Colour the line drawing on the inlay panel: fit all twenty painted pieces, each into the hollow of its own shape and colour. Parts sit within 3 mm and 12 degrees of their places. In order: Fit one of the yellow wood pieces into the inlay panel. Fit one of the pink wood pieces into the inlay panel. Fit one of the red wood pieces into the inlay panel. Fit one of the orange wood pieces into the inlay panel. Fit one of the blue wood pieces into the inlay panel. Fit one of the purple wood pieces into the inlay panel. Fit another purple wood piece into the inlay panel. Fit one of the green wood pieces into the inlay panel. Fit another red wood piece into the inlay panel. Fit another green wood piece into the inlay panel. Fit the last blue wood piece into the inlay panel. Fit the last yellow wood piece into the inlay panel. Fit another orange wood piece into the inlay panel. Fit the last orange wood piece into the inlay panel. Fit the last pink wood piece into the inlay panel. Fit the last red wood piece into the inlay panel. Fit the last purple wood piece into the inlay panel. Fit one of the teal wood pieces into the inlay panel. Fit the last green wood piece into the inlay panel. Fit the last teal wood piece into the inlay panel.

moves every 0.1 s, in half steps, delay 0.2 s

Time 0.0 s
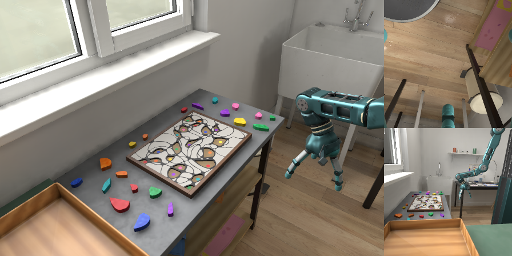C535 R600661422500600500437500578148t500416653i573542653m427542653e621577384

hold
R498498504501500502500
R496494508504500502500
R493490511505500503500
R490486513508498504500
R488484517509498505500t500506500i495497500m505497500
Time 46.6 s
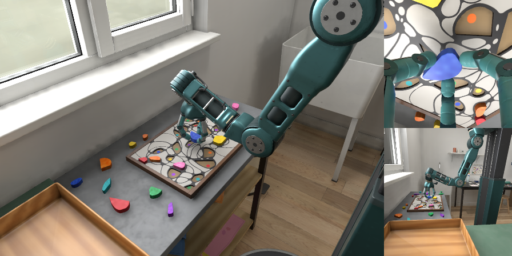C535 R507649458499600499447499415033t500475652i522513652m479512652e548609404

R530522560502540499500
R518524539502526499500
R509520521500514500500
R503512508
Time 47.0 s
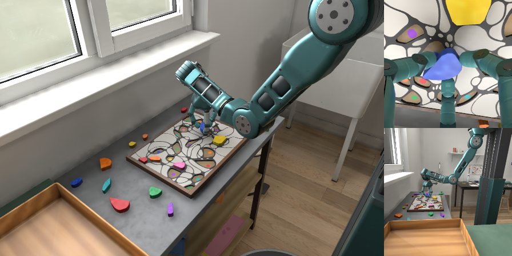C535 R514652474500600499419499442033t500475652i522513652m479512652e544604416

hold
R500500500502500499500
hold
hold
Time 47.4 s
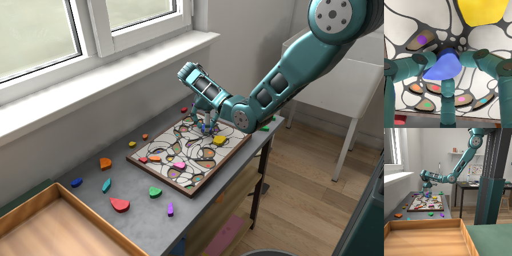C535 R516655477500600499415499447033t500475652i522513652m479512652e543603418

R499500498500492500500
R500502497500486500500
R502506499500488500500
R502506499
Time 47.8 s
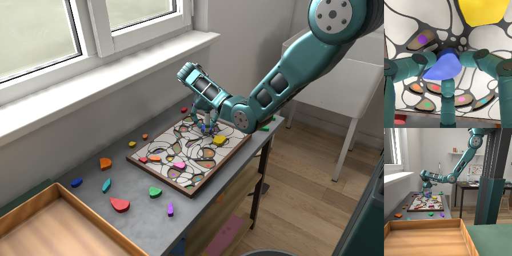C535 R516655477500600500416500445033t500475652i522513652m479512652e543603418

R500506500
R500506500
hold
hold
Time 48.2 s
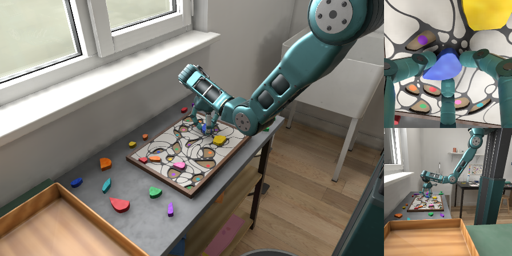C535 R516656477500600500419500441033t500475652i522513652m479512652e544604417

R500500500
hold
Rm501498499
Rt500501500i500499500m500499500
Rt500499500i501500500m499500500
Rt500498500i501501500m499501500
Rt500497500i502501500m498501500
Ri502501500m498501500
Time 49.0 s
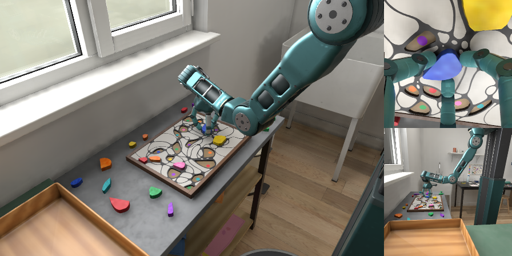C535 R516657477500600500419500441035t500474652i522513652m478512652e544604417

hold
Rt500499500
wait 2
R500478500
R503458508500498500500
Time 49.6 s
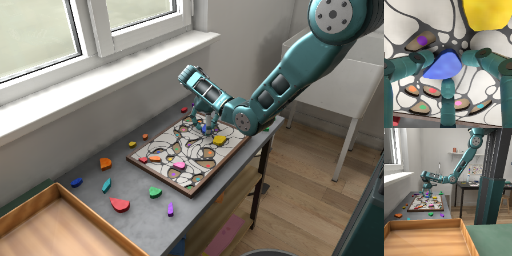C535 R516657477500600500419500441039t500471652i524514652m477513652e544604417

R519460534500484500500i501500500m498501500
R538476561500470500500t500497500i503502500m496502500
R549490578500464500500t500494500i505503500m494503500
R551496584500460500500
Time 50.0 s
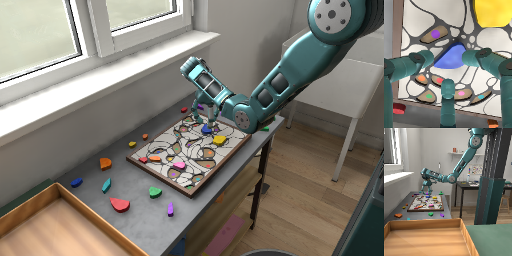C535 R518650482500600500424500435040t500471652i525514652m476514652e544603418

R553500586500458500500
R551502584501456502500
R548508580501458502500
R543514571503462500500
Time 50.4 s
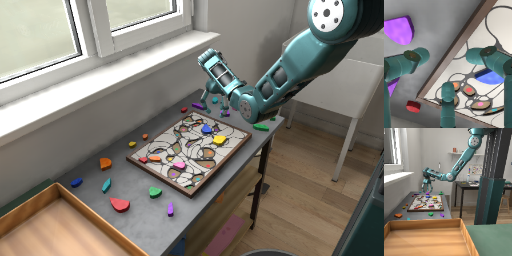C535 R529649499500600499446499416052t500466652i529517652m471517652e549601426

R532524554503472500500
R523528535503480500500
R511520517
hold
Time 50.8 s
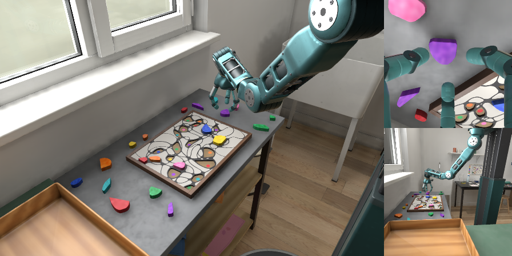C535 R537653513500600499468499405052t500465652i529517652m470517652e553597434

hold
R500500500500500500500
R500500500
R500502500
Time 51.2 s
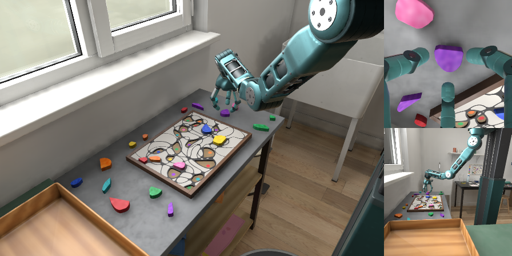C535 R538655514500600500471500404052t500465652i529517652m470517652e554597435

R499512498500498500500
R499522498
R499524498500498500500
R499520498t500502500i498499500m501499500
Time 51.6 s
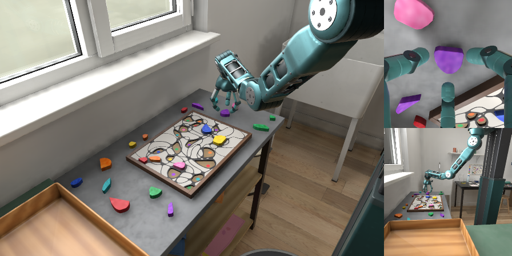C535 R538656514500600500472500404052t500465652i529517652m470517652e554597435

R500514500i497498500m503499500
R500510500t500503499i496498499m504498499
Rt500499500i500500501m500500501
Rt500503499i497498499m503498499
